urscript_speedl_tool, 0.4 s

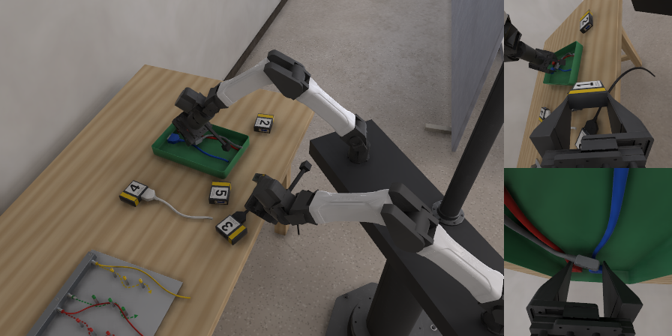R -249 1070 1129, -51 77 39, -61 0 -79, 53. L 11 981 844, -33 55 77, 77 63 -12, 60. Camera 1096, -3 73 68, 100 4 0

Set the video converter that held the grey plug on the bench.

speedl(in_tool([-0.011, -0.010, -0.050, 0.01, 0.06, -0.02]), a=5) # right
rq_move(75) # right
speedl(in_tool([0.000, 0.000, 0.000, 0.00, 0.00, 0.00]), a=5) # left
rq_move(86) # left
